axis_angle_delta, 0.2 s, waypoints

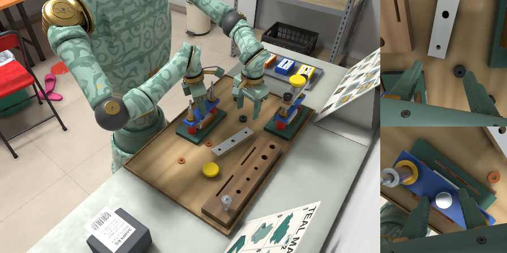R 385 -18 100, 12 14 -98, 76 -65 1, 42. L 534 40 114, 0 0 -100, -97 25 0, 60. Base. Camera 870 -676 822, -45 54 -71, 79 61 -4

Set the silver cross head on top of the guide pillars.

right position: 0.0 0.0 1.3; rotation: -0.19 0.07 0.98 3.7
left position: 0.0 0.0 0.0
base: 0.0 0.0 0.0
